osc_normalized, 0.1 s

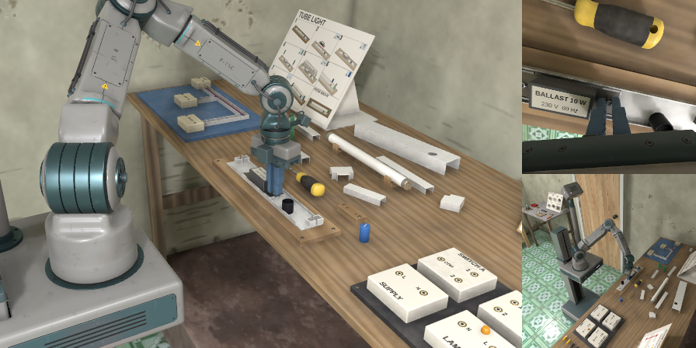R 515 152 883, 1 0 -100, 28 -96 1, 8. Base. Camera -136 -902 1528, 45 78 -44, 87 -50 1

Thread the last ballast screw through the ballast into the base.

[0.003, 0.001, -0.001, 0.001, 0.000, 0.025, 0.75, 0.000, 0.000, 0.000]
